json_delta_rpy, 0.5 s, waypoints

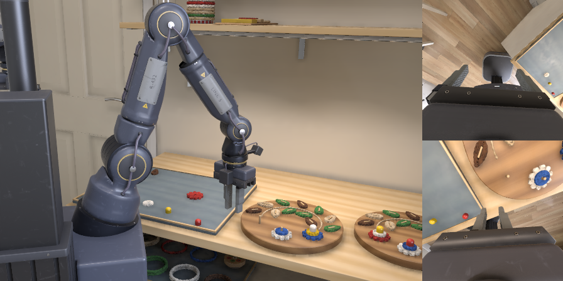R 69 -484 85, -1 -1 -100, -84 -55 1, 27. L 431 112 291, 0 0 -100, 0 -100 0, 110. Base. Camera -940 -178 582, 93 -22 -28, -23 -97 2

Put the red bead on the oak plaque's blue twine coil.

{"right": {"position": {"x": 55.0, "y": 86.7, "z": -18.4}, "rotation": {"roll": 0.7, "pitch": -0.3, "yaw": 25.7}}, "left": {"position": {"x": 0.0, "y": 0.4, "z": 0.0}, "rotation": {"roll": -0.1, "pitch": 0.0, "yaw": 0.0}}}
